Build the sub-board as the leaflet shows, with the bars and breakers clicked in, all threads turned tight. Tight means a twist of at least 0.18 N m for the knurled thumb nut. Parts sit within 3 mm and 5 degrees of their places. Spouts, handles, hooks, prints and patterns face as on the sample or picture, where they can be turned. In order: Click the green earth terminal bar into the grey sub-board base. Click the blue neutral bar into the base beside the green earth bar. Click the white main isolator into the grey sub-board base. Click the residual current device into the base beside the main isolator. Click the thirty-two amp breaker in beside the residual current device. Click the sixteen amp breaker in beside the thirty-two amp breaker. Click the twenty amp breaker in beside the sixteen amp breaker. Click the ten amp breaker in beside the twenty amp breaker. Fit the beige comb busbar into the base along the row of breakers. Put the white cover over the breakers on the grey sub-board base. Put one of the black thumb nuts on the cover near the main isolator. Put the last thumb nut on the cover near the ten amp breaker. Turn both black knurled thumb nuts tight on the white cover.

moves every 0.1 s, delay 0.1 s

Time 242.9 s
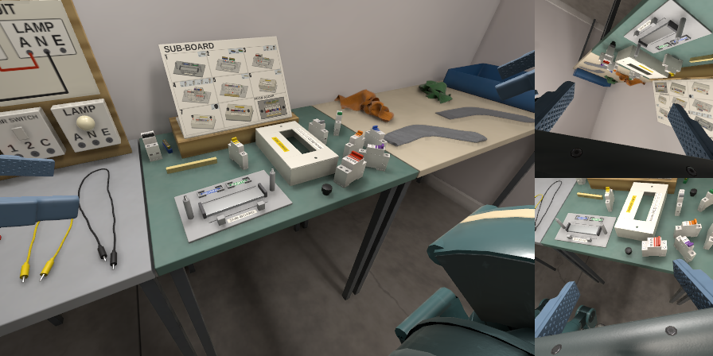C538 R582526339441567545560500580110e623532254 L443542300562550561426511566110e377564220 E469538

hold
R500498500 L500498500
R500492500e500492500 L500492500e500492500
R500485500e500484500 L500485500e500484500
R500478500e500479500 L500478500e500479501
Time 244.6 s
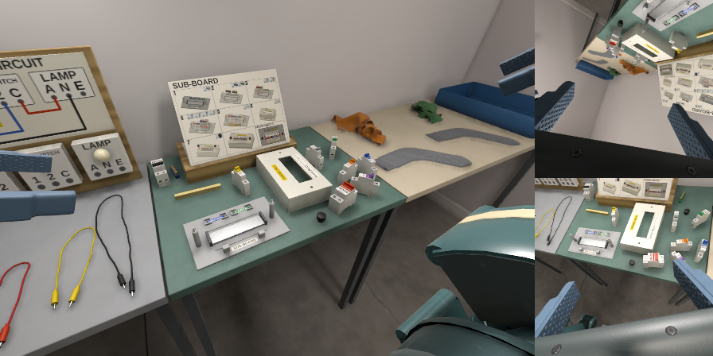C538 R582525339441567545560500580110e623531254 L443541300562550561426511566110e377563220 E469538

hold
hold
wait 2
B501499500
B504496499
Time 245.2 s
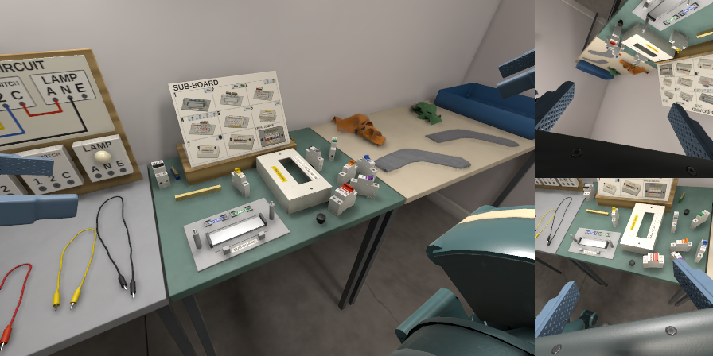C538 R582525339441567545560500580110e623531254 L443541300562550561426511567110e377563220 E469538

B509491498
B513487497
B517482497
B521478496
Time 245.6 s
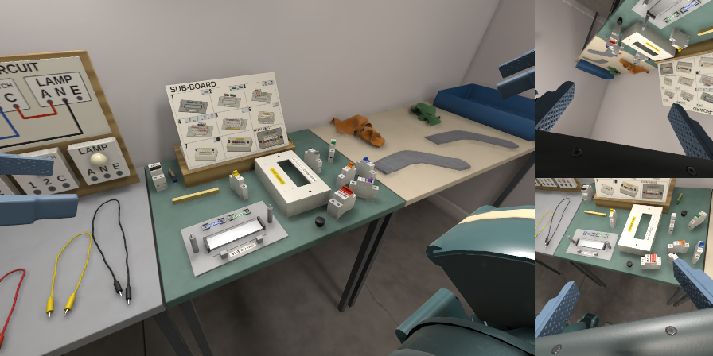C538 R582525339441567545560500580110e623531255 L443541300562550561426511566110e378563221 E469538

B525475495
B529472494
B532469494
B534466493
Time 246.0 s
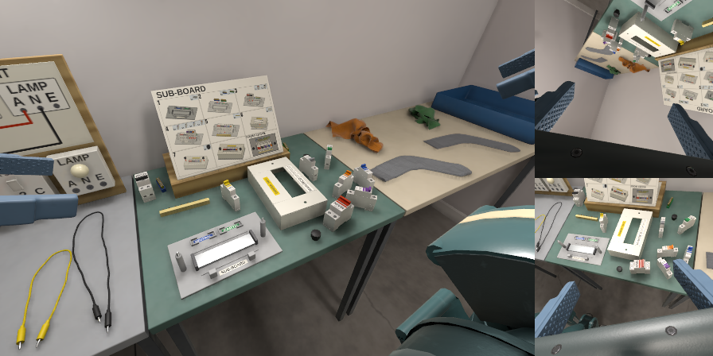C538 R582525339441567545560499580110e623531254 L443541300562550561426511567110e377563220 E469538

B535463493
B537462493
B538461493
B539460492
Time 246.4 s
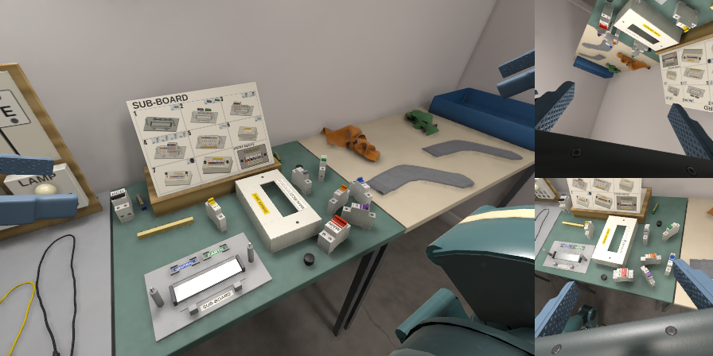C538 R582525339441567545560500580110e624531256 L443541300562550561426511567110e378563223 E469538

B539460492
B539460492
B538461492
B537463492
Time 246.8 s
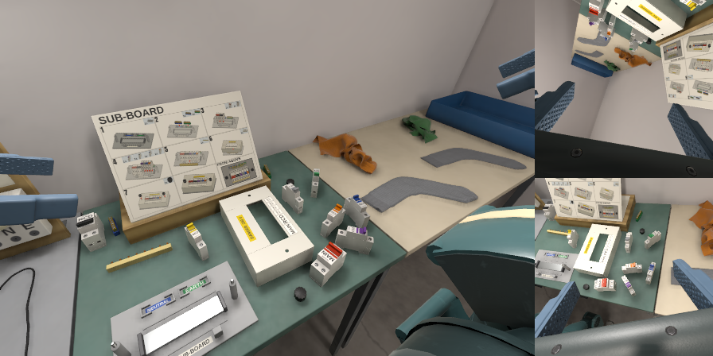C538 R582525339441567545560500580110e624531256 L443541300562550561426511567110e378563223 E469538

B535465493
B533467494
B530469494
B527473494
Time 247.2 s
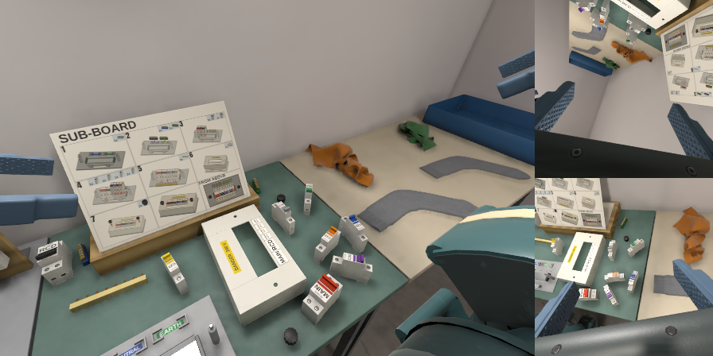C538 R582525339441567545560500580110e624531255 L443541300562550561426511567110e378563222 E469538

B523477495
B519481496
B515484497
B512488498
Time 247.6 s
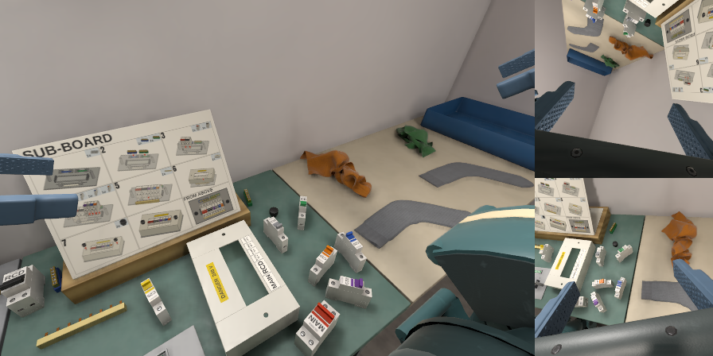C538 R582525339441567545560500580110e623531254 L443541300562550561426511567110e377563221 E469538

B507493499
hold
hold
hold
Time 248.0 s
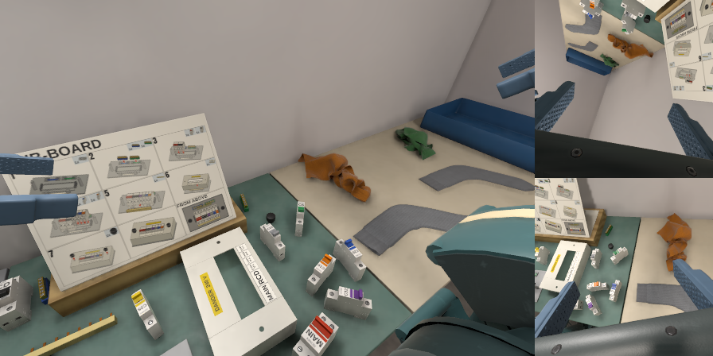C538 R582525339441567545560500580110e623531254 L443541300562550561426511567110e377563220 E469538

hold
hold
hold
hold
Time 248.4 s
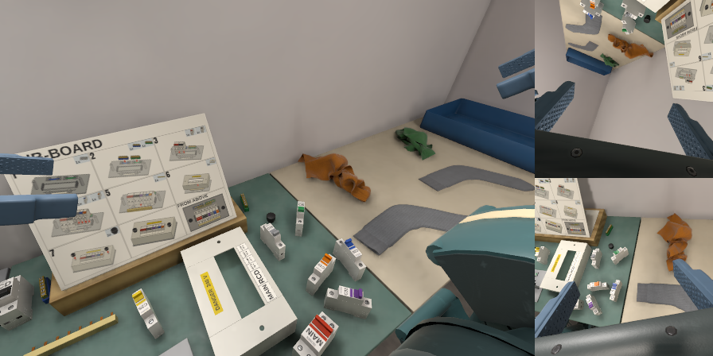C538 R582525339441567545560500580110e623531254 L443541300562550561426511567110e377563220 E469538

E510502
E535508
E565514
E586519
E585518
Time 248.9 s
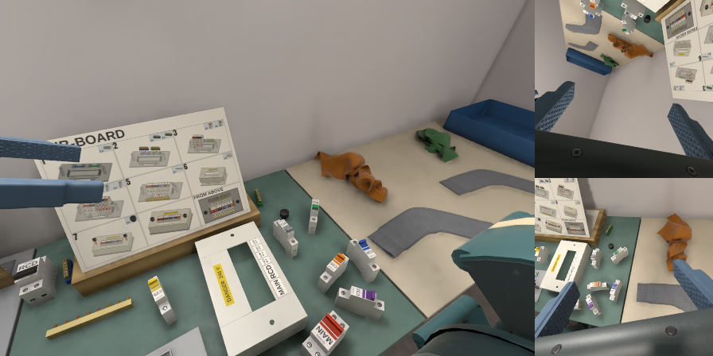C541 R603524321452567556575500566110e626530229 L459540310573550547441511580110e378562245 E480540

E562513
hold
hold
hold
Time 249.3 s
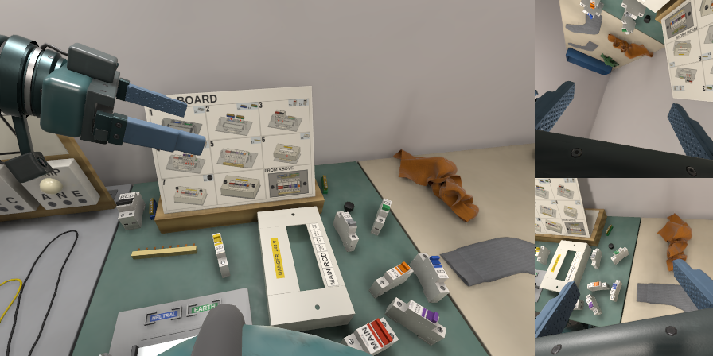C543 R620523298464567565587500549110e623529203 L477539318581550531459511590110e384561270 E492543

hold
hold
hold
R495509506495499494500 L492507501494495506500
R491517512491498489500 L486512502488492511500
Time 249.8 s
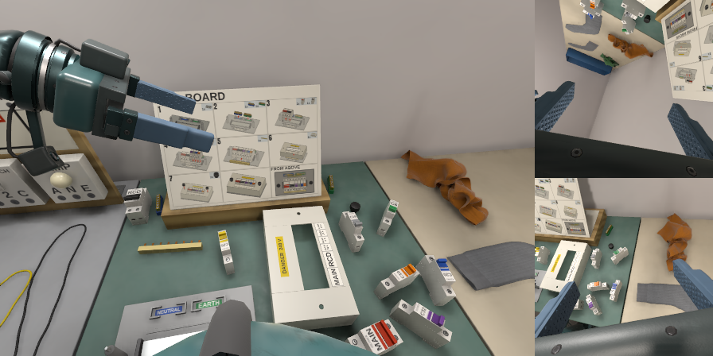C543 R620524298466570563587498548110e623528203 L477540318579553530457513590110e384560272 E493543

R492514511493498491500e507498513 L488509502491493508500
Re509514512 L495504501496497503500
Re510520514
Re509519514
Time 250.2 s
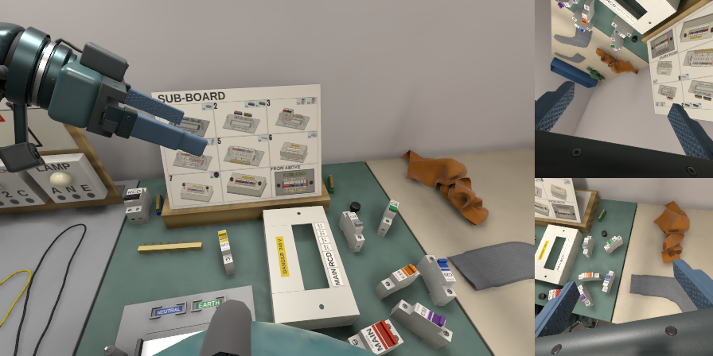C543 R618528300471576559586494550110e626531209 L474542318573561530451517585110e384557272 E493543

R499502501499500500461e508518514 L499501500500500501461
R490513513493498492500e510505523 L489508503493492507500
R480528527486495481500e513490538 L476518505483483515500
R473536538484492476500 L467524508479475518500
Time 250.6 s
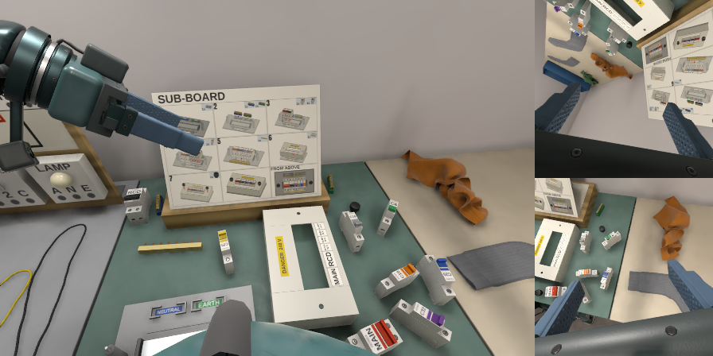C543 R614533306480584551584488553089e631533219 L469546319563571531440521577089e383553273 E493543

R470537541486491477500 L464525510480470517500
R469536541489491481500 L464523510482467515500
R469536542492490485500 L465522511484465512500
R468535544495489489500 L466521514487463508500
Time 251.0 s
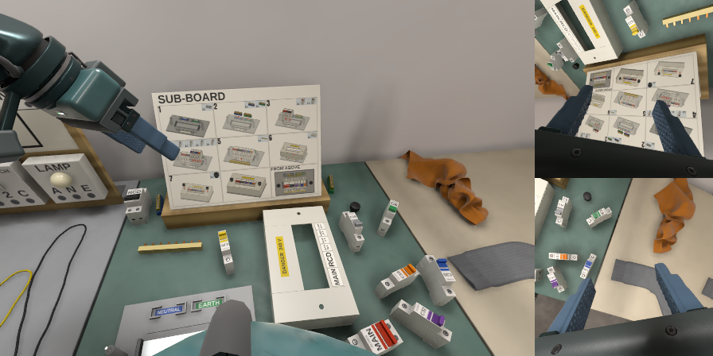C543 R600550325501594534568475568071e634533246 L453557323529591530406520529071e382547273 E493543

R466534545498488491500 L467521516490461505500
R465534545499487494500e488524556 L468520518492461501500
R464535544500487496500e485521547 L470520519494461498500
R464534544501486499500 L473521521494461494500
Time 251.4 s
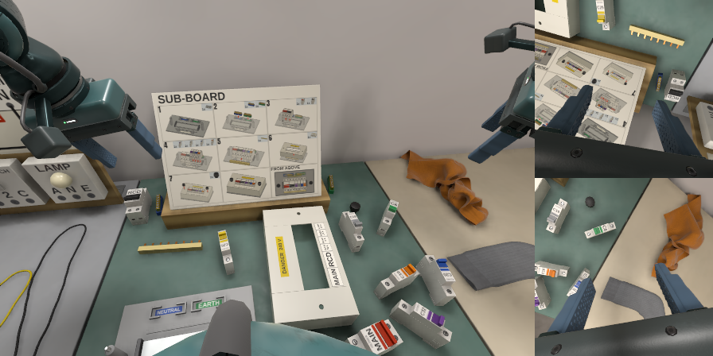C543 R587562341503594533555471579071e629543270 L441564330513594531404520479071e381547272 E493543

R463535544501486501500 L475520523495461492500
R464535544500486504500 L477520524494461490500
R463535544499486506500 L479520525494462489500
R463535543498485507500 L482521527493462489500
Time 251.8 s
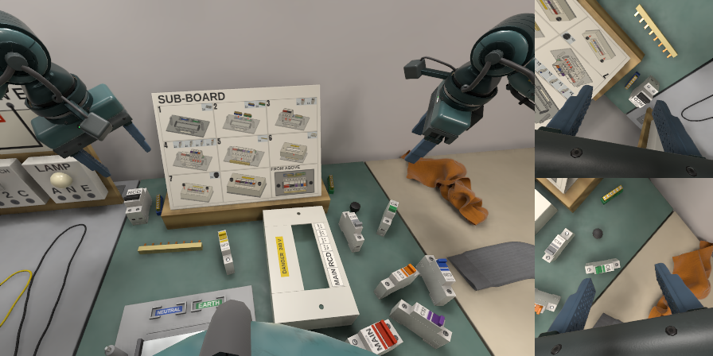C543 R572577359492595532539474588071e619551286 L431573339509596528434527430071e382551271 E493543

R462535542496485509500 L484521528492462489500
R463536541494485511500 L485523529490463489500
R464538539492485512500 L486525529488463490500
R468539533491486512500 L488529528487465493500
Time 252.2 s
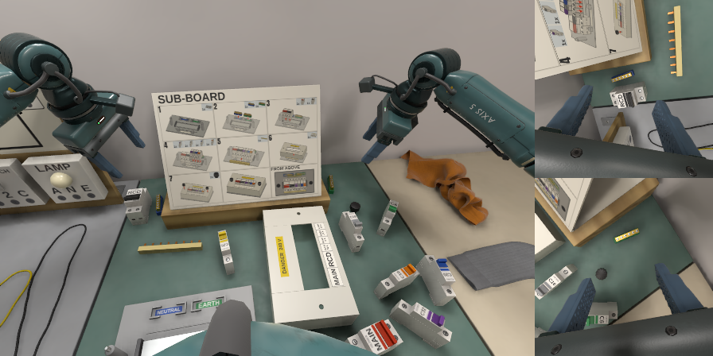C543 R556592376474595519521487597071e603559301 L424582351511598520484521403071e387554277 E493543

R473540527491489512500 L490533527487468495500
R481538520493492509500 L492540524487472497500
R489532512496495506500 L494550520489477500500
R496521506498498503500 L496551513492485501500
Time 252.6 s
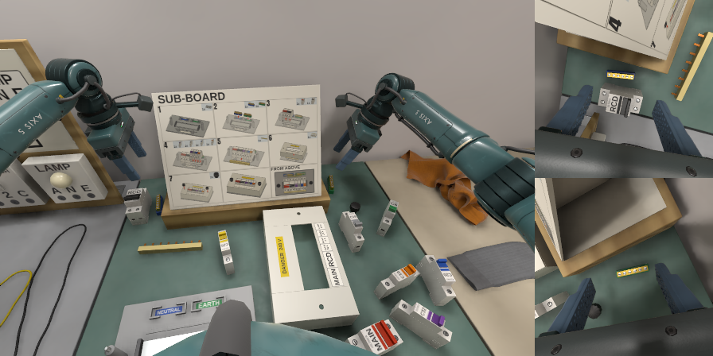C543 R546607384460592504509500600071e587562309 L420599361510599505526502403071e398557286 E493543

L499542506497493501500
R501501500 L500526501
hold
L500502500
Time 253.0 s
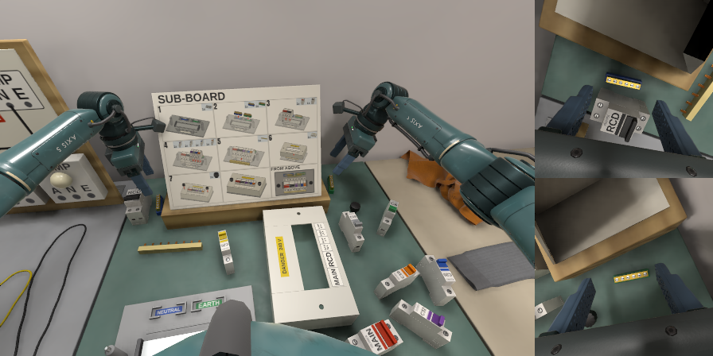C543 R546610384460591503509501600071e585563310 L420612362509600503532500405071e401561287 E493543

hold
hold
R503512502
R505525504501500501500
R504537502
